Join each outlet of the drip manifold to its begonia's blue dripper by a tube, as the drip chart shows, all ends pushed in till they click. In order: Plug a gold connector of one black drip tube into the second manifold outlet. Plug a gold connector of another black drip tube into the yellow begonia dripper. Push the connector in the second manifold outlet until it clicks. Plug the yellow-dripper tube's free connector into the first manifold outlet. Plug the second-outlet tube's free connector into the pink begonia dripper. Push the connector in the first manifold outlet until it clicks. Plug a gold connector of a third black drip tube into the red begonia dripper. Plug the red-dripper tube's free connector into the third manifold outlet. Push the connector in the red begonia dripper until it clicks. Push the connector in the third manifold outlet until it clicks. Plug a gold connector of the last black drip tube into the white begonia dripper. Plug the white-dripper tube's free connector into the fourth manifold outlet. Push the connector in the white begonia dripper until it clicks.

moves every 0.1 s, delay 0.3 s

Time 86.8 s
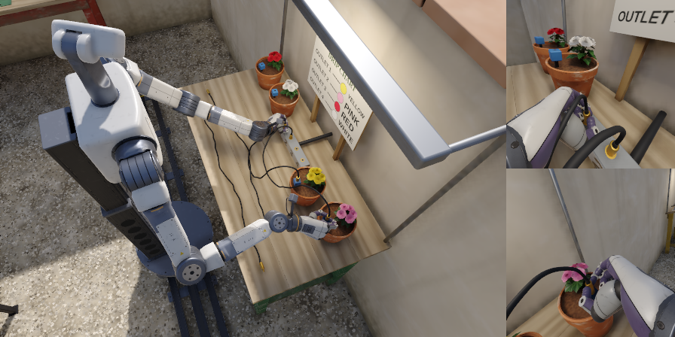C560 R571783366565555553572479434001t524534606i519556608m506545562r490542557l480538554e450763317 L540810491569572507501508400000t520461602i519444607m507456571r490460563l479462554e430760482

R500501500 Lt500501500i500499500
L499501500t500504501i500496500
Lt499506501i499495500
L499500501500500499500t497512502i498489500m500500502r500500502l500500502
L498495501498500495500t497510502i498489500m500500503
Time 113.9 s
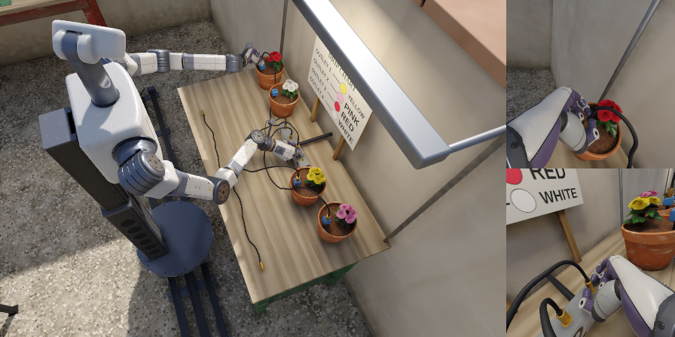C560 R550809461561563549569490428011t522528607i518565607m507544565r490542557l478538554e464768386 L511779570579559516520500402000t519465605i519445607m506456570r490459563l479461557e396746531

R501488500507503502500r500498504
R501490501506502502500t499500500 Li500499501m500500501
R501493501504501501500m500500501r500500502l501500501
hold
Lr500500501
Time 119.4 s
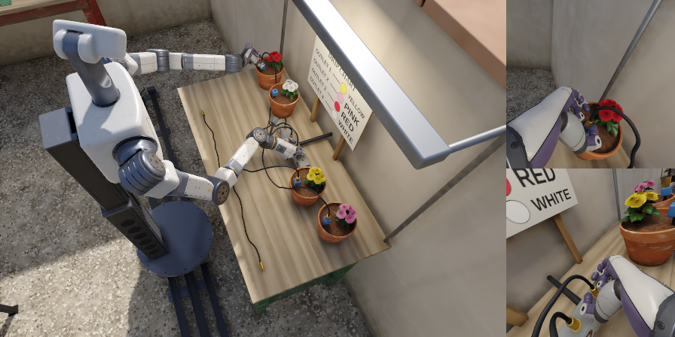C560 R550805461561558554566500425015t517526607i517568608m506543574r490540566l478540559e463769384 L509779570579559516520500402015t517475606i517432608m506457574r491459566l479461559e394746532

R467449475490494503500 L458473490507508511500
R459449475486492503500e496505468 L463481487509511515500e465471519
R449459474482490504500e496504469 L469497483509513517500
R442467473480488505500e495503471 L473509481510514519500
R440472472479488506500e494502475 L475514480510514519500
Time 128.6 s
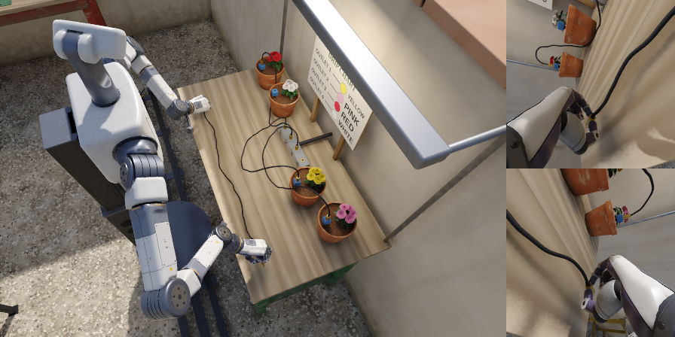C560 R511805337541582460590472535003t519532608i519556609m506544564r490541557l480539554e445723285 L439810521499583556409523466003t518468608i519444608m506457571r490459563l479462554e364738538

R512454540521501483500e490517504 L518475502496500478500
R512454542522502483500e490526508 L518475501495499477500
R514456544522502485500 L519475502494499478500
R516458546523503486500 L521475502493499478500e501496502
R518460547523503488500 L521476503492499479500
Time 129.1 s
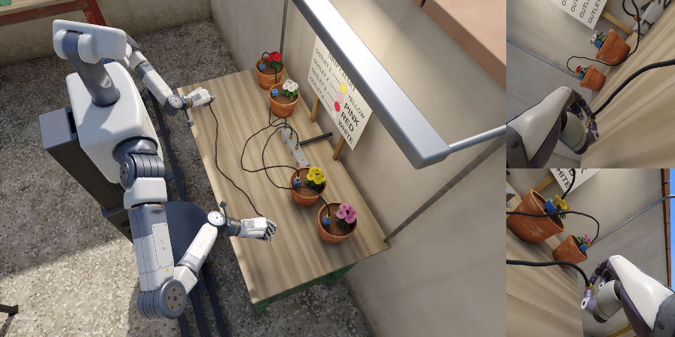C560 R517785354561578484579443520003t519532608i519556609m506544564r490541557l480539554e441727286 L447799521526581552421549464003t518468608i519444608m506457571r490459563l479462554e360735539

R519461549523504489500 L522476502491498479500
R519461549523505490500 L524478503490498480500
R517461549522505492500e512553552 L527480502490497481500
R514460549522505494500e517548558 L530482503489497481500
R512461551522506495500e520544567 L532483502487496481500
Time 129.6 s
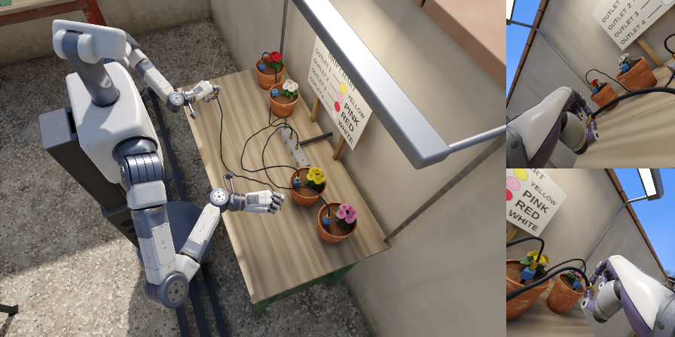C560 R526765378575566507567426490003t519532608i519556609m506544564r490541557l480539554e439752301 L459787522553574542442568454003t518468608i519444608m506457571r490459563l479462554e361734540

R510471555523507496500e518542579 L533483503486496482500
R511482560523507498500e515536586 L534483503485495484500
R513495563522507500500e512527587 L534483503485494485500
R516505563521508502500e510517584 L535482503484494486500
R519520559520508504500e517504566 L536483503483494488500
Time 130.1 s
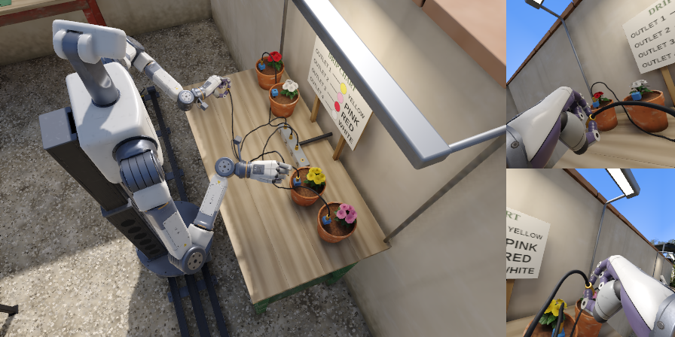C560 R532749407581555522558433453003t519532608i519556609m506544564r490541557l480539554e447773334 L476777523572562531469569435003t518468608i519444608m506457571r490459563l479462554e367740537

R521532553520507505500e529493546 L537483503481494489500
R522543542519507507500e538486526 L538487502480493491500
R523551534518507509500e532486521 L540490502480493493500
R523555526517506510500e516492524 L541494502480494495500
R522558523517505512500e502497527 L542496503479495496500
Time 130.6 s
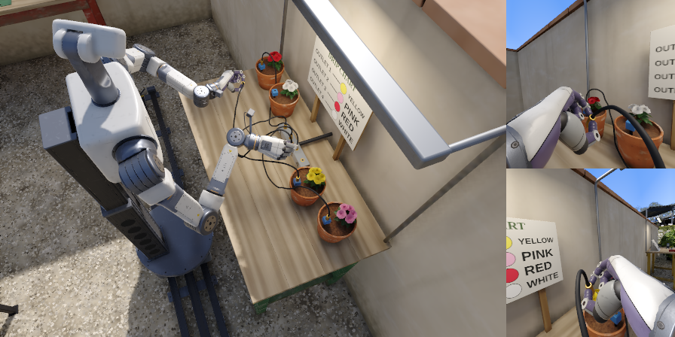C560 R540759431580552529555454430003t519532608i519556609m506544564r490541557l480539554e457774363 L492770525580556523487553416003t518468608i519444608m506457571r490459563l479462554e379747533

R520560519516504513500e497499525 L543502503478496498500
R519560515514503512500e498498522 L545506503479497499500
R518555511512502511500e501497518 L543510502482498500500
R516545508509501509500 L536512501486499500500
R513532506507500506500 L526512501490500501500
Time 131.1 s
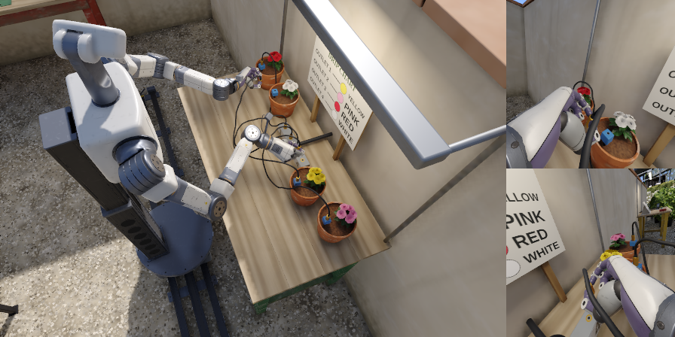C560 R551790443572558537553487416003t519532608i519556609m506544564r490541557l480539554e461772375 L515770526582557509497519402003t519468608i519444608m506457571r490459563l479462554e396751527

R508523504504500504500 L517510501494500501500
R504511502 L509505501
R501504501 L503502500499500500500
R500501500500500501500
hold
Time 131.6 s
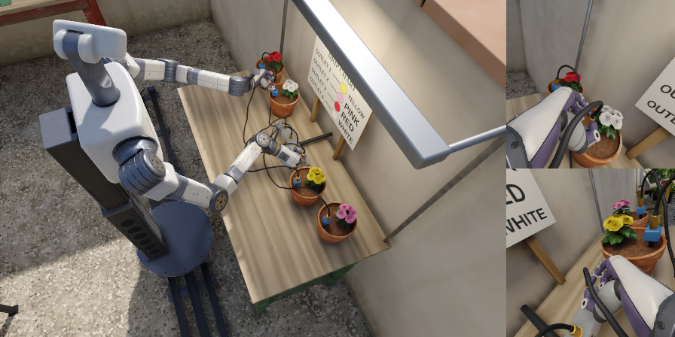C560 R556802445568561541553498415003t519532608i519556609m506544564r490541557l480539554e462770380 L525775526581558502498506400003t519468608i519444608m506457571r490459563l479462554e406752522

L500500500
hold
hold
hold
hold
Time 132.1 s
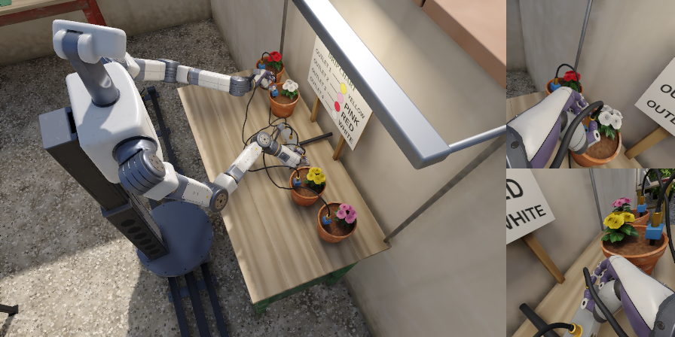C560 R556802445568561541553498415003t519532608i519556609m506544564r490541557l480539554e462770380 L525775526582558502498506400003t519468608i519444608m506457571r490459563l479462554e406752522

hold
hold
hold
hold
hold
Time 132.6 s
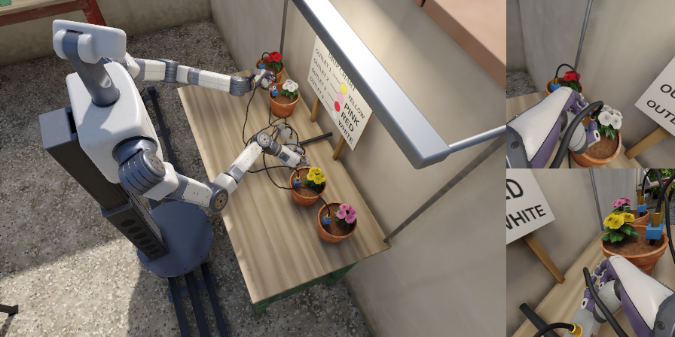C560 R556802445568561541553498415003t519532608i519556609m506544564r490541557l480539554e462770380 L525775526582558502498506400003t519468608i519444608m506457571r490459563l479462554e406752522

R501504501501500498500 L501505500
R502508501501499497500 L501510500e502500499
R502510501 L501512500
R501508501 L501509501
R500508501 L500508501
R499508500 L500508500
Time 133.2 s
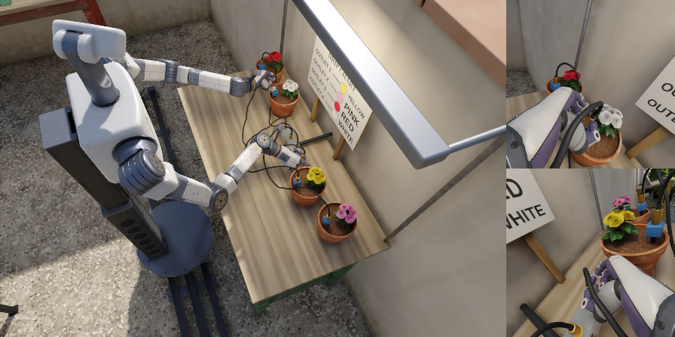C560 R556805446569559542554498416003t519532608i519556609m506544564r490541557l480539554e462770380 L526777526582558502498506400003t519468608i519444608m506457571r490459563l479462554e406752522

R499507500 L499506499
L500505499500499501500
R500504501
hold
hold
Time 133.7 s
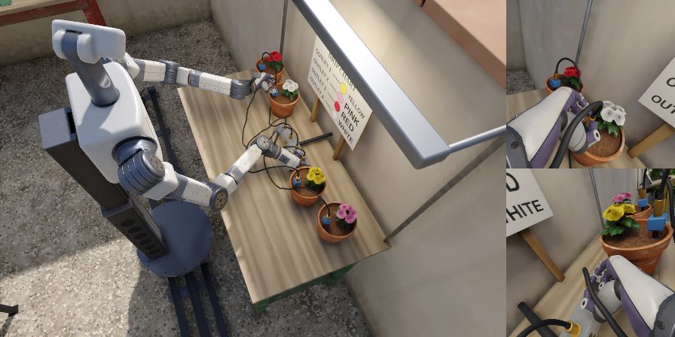C560 R557807445569558542554497416003t520532608i519556608m506544564r490541557l480539554e462770381 L525779526582557502498506400002t519468607i519444608m506457571r490459563l479462554e406753521

hold
R500504501497500500500 L501505499501500504500
R500506501494500500500 L502506499501501507500
R500508502493500501500 L502508499502501507500
R500511501494500502500 L502510499502500506500
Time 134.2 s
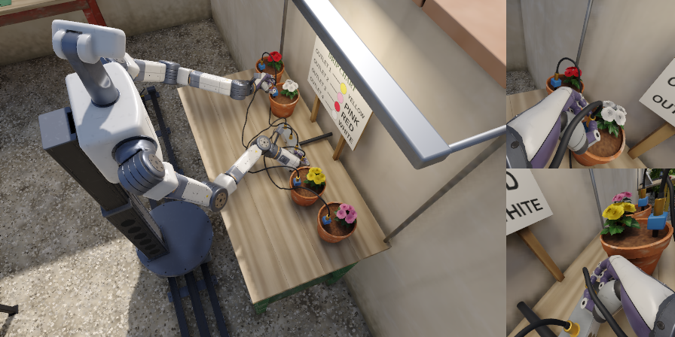C560 R557807446569559542554497416003t520532608i519556608m506544564r490541557l480539554e462770381 L526780526581559503499507400003t519468607i519444608m506457571r490459563l479462554e407753521

R500512501496500502500 L502512499502500505500
R500514501496500502500 L502514499502500504500
R500515502497500502500 L502514499502500504500
R500515502497500503500 L502514499
hold
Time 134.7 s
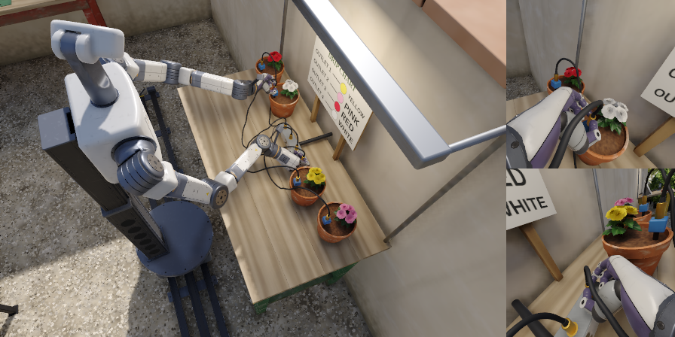C560 R557808446569562537554490416002t522533607i519556607m506544564r490541557l480539554e463769384 L526781526576564505498510401002t521468607i519444608m506457571r490459563l479462554e409752520

R500511501
hold
hold
R500506501 L501505500t498492495i502512493
R500502500 L500502500t499497499i501505498
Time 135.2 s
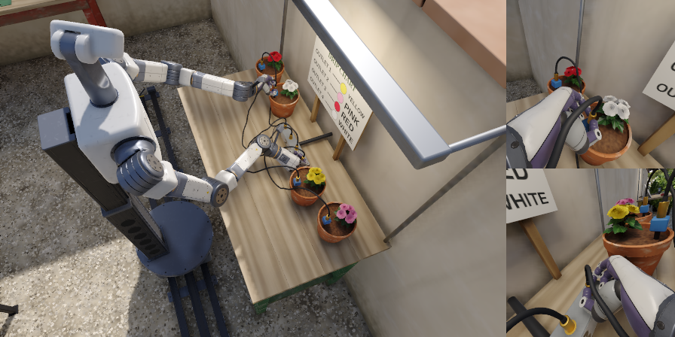C560 R557809446568564536554489417002t523533607i519556607m506544564r490541557l480539554e463768384 L526783526575566506498512401002t521467606i519444608m506457571r490459563l479462554e410753519

R499501500 L500501500t500501500i500499500
Lt500504501i499497500
Lt500506501i499495499
L500500500t497509499i498487499m500500502r500500502l500500502
L500495500497499498500t496506499i498490499l500500503
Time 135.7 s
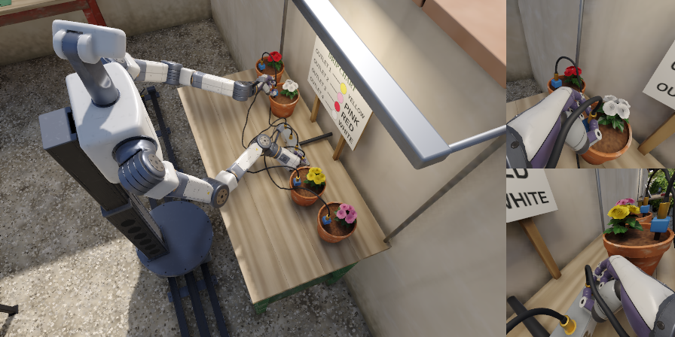C560 R557809446567565536554489417002t522533607i519556607m506544564r490541557l480539554e463769384 L526783526574567506497511401004t522469607i519442609m506457571r490459563l479462554e409753520

L500489500495498495500t497501500i499494500m500500502r500500502e499498503
L500485500493497493500t498498500m500500502r500500502l500499503e498498504
L501485499494497494500i500501500
L501488499494498495500
L501492499496498496500
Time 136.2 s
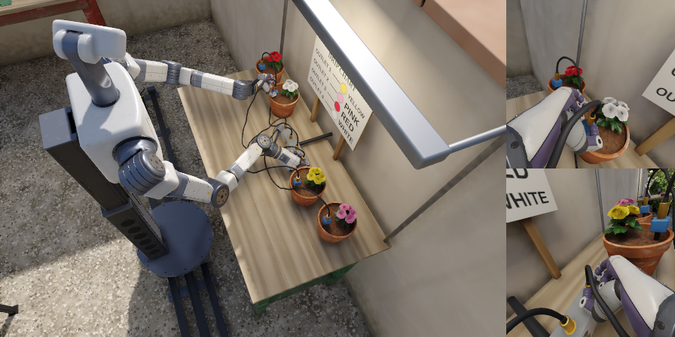C560 R557809446568565535554489417002t522533607i519556608m506544564r490541557l480539554e463769384 L526780526578563504500506400016t518475607i517431608m506457573r490459565l479462558e409752521

L500496500
hold
hold
hold
hold
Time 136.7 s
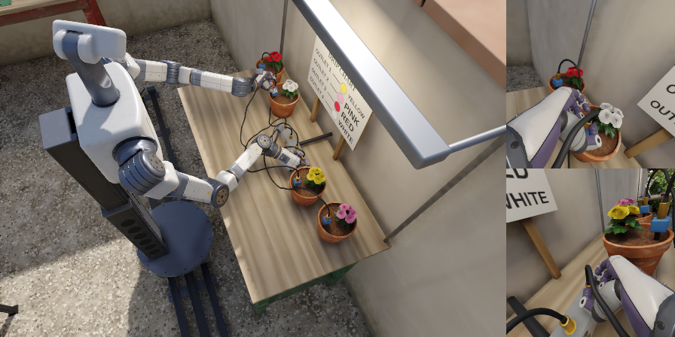C560 R557809446568565535554489417002t522533607i519556608m506544564r490541557l480539554e463769384 L526776525581559503503500400015t517474606i517432608m506457574r490460566l478461559e408753520

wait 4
L500501499499500500500t500490500i501510500
L500501498t500496498i501505498m500500499r500500499
L500501498499501500500t500498500i500503500m500499500r500501500
Lt500498500i500502500
Lt501494497i502510496m500500498r500500498l501500499
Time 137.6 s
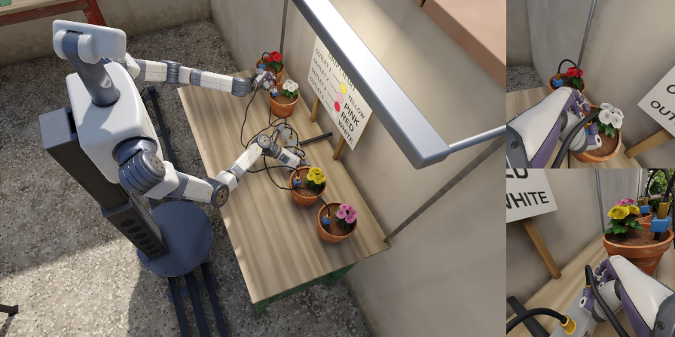C560 R557809446568565535554489417002t522533607i519556608m506544564r490541557l480539554e463769384 L526776525581559502503500400006t517469606i518438607m506457574r490460566l478461559e408753520

Lt500499500i500504500m500500501r500499500l501500501
Lt500498501i500501501m500500501
Lt500496500i500503500m499500500r500499500l500499500
L500503500t501488494i502511494m500500497r500500497l500500497
L500506501t502485491i503514491r500500497
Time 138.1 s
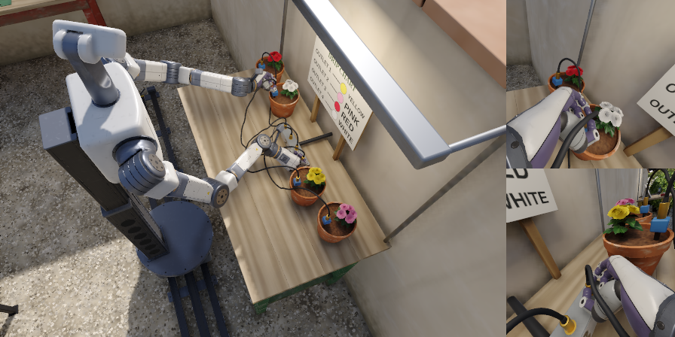C560 R557809446568565535554489417002t522533607i519556608m506544564r490541557l480539554e463769384 L526776525581559501502499400002t518466605i518442607m506457574r490459566l479461560e408753521

L501507501t500501501i500498501m500500501r500501501l500501501
L502508501t499501502i499497502r500500502l500500502
R500502500 L502512501t499502503r500500502
L501513501i499498502m500500501r500500501
L501514501t499501501i499497503
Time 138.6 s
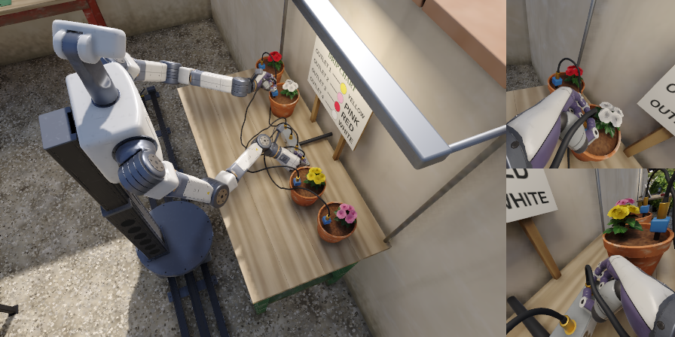C560 R557809446568565536554489417002t522533607i519556608m506544564r490541557l480539554e463769384 L526777525581558501502500400000t518463605i519443607m506457573r490460564l479461558e408753520

L501514500
L501512499i499496504
L499510498
L498510498t499499500i498495505
L498510500t499499499i498495505
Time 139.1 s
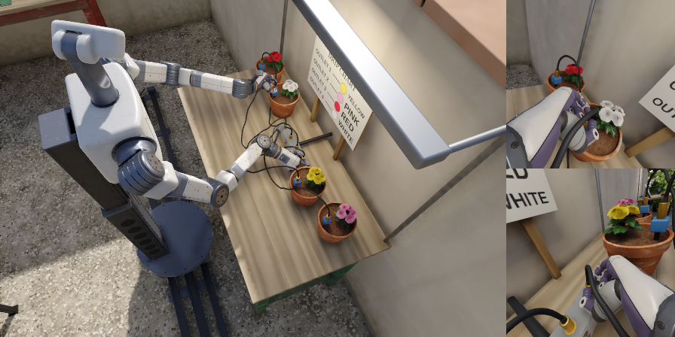C560 R557809446568565536554489417002t522533607i519556608m506544564r490541557l480539554e463769384 L527779526581558502502500400000t518465607i519444606m506457574r490460566l478461559e408754519

L499511502t500499499i498495505
L500511503i498495505
L500511502
L501511500i498494506
Li498493506
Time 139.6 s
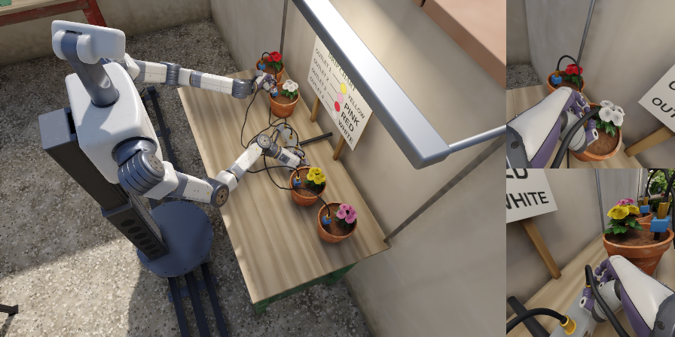C560 R557809446568565536554489417002t522533607i519556608m506544564r490541557l480539554e463769384 L527779525581558501502500400000t517465607i519443606m506457574r490460566l478461559e408754519

Lt501499499
Li498492506
Li497492506
Lt500498499
Rt498509494i502489493l500499500 L500509500t499512500i495477505
Rt500501500i500499500l500500501 L500505500t499514500i495473504
R499502500t500498500i500502500l500501500 L500503501t499512501i495472503e500497502
Rt500495501i500504500l501501500 Lt500505500i500498497
Rt498489499i499512499m500500503r500500502l500500501 Lt500501500i502509497
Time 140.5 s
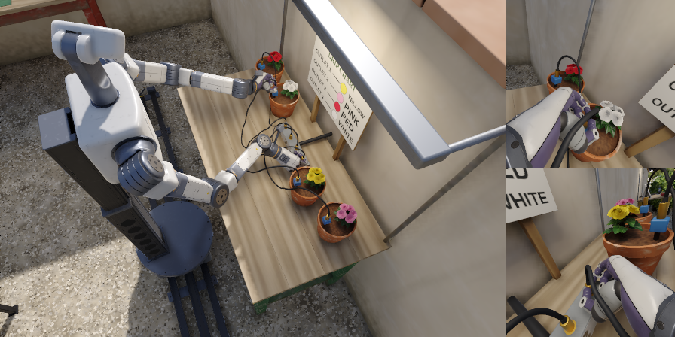C560 R556809446568565536554489417002t522533607i519556608m506544564r490541557l479538554e463769384 L526781525581559501502500400017t517473606i516425611m506457574r490460566l478461559e408754519

R501499500t496488500i498516499m500500506l500500503 Li502511498
R497498498t496494500i499511500m500500506r500499506l500500503 L496499500i501506499
R491497496t497499500i499504500m500500506l500500503 L491498501
R481494490t498502499m500499505r500500502l500500503 L483496501
R471488485r500500502e484514474 L474493500
